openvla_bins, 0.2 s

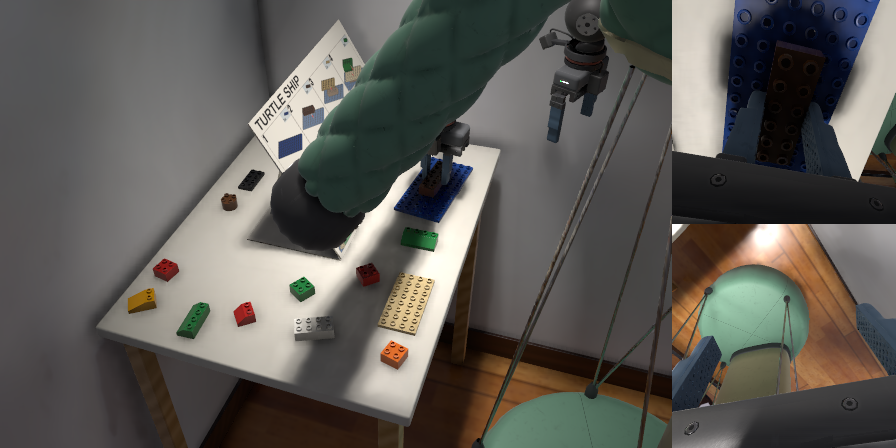R 441 -192 1270, 5 76 64, 70 -48 52, 110. L 200 -98 1357, 5 76 65, 88 28 -39, 30. Base. Camera 1548, -5 -76 -65

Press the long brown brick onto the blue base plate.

128 128 128 128 128 128 255 128 128 128 128 128 128 0 128 128 128
